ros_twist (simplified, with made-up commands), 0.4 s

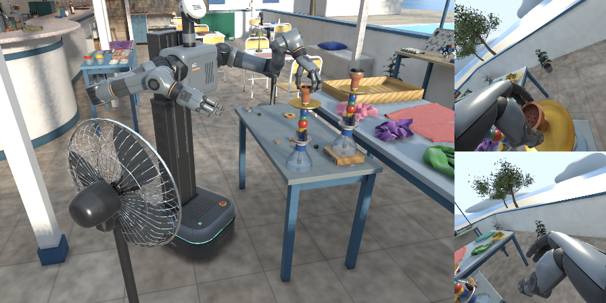R 477 -373 1110, 34 74 -58, 91 -42 -1, 46, tips 17 15 123, 26 78 125, 6 78 124, -13 40 67. L 644 73 1103, 0 -2 -100, -98 20 -1, 59, tips 17 -10 124, 27 -84 125, 6 -87 124, -14 -43 57. Base. Camera 1142 -1258 1492, -51 73 -45, 83 56 -1

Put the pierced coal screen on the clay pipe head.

right_twist: {linear: {x: 0.000, y: 0.000, z: 0.000}, angular: {x: 0.00, y: 0.00, z: 0.00}}
right_gripper: {position: 0.047}
right_thumb: {thumb_x: 0.000, thumb_y: 0.000, thumb_z: 0.000}
right_index: {index_x: 0.000, index_y: 0.000, index_z: 0.000}
right_middle: {middle_x: 0.000, middle_y: 0.000, middle_z: 0.000}
right_ring: {ring_x: 0.000, ring_y: 0.000, ring_z: 0.000}
left_twist: {linear: {x: 0.000, y: 0.000, z: 0.003}, angular: {x: 0.00, y: 0.00, z: 0.00}}
left_gripper: {position: 0.073}
left_thumb: {thumb_x: 0.000, thumb_y: 0.011, thumb_z: 0.000}
left_index: {index_x: 0.000, index_y: -0.006, index_z: 0.000}
left_middle: {middle_x: 0.000, middle_y: -0.003, middle_z: 0.001}
left_ring: {ring_x: 0.001, ring_y: 0.004, ring_z: 0.018}
cmd_vel: {linear: {x: 0.000, y: 0.000}, angular: {z: 0.000}}
